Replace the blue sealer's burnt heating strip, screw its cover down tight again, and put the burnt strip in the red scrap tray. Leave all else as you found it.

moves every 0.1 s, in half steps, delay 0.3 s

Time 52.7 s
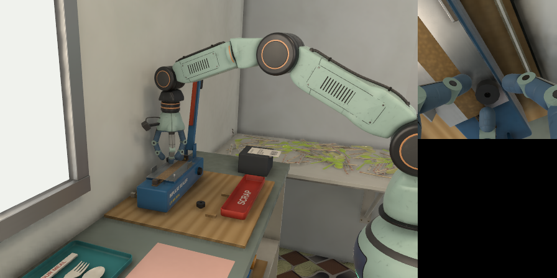C516 R474591514500600500478500598036t500473646i522513647m477513647e548507473

R500500500500484500500t500504500i495497500m504498500
R500500500500464500500t500504500i499499500m505497500
R500500500500442500500t500502500m500500499
R500500500500418498500t500504498i493495496m506497497
R498500500502402498500t500507496i488492493m511495494
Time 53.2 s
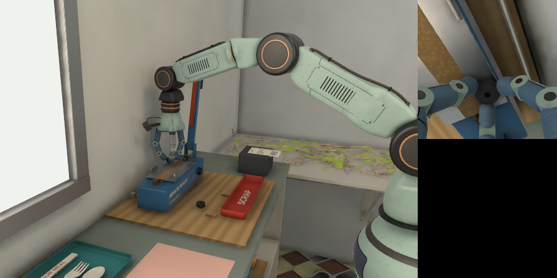C516 R474591514500600500468500595023t500480647i516510648m483510647e549507473

R500500500502394500500t500508496i487491493m513495494
R500498500500390500500t500509496i487491493m514495493
R500498500500392498500t500510496i486491493m515494493
R500500500500392498500t500511495i485490492m516494492
R500500500502390498500m515494493
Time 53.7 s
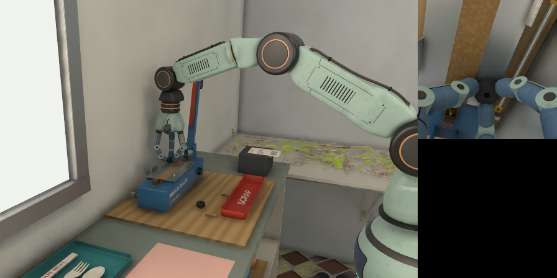C516 R474591514499600500408499539020t500481646i515509646m484508646e549507473

R500498500502390498500
R500498500500392498500
R500500500500390500500
R500500500500388500500
R500500500502392498500
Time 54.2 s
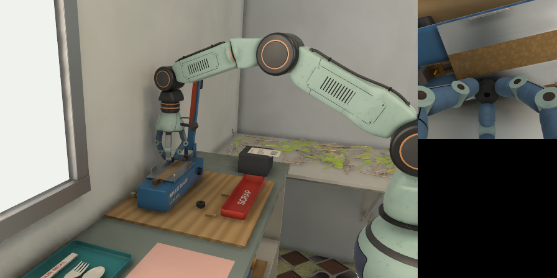C516 R474591514500600500418500443020t500482646i515509646m484508646e548507473

R500500500502390498500
R500500500500398500500
R500500500500434500500
R500500500500478500500
Rt500509496i487492493m512495494
